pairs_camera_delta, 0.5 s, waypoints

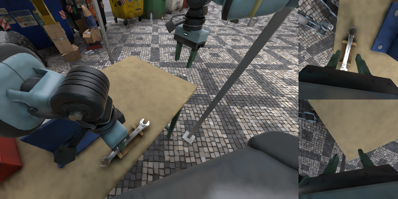R 144 -165 446, 0 65 76, -54 -64 55, 60. L -104 127 328, 0 66 76, -74 -50 44, 48. Base. Camera 426, 0 -65 -76

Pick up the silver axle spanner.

L: position x=+1 y=+44 z=+53 rotation rx=+0.0 ry=+0.0 rz=+0.1 | base forward=+0 left=+0 turn_left=+0.0
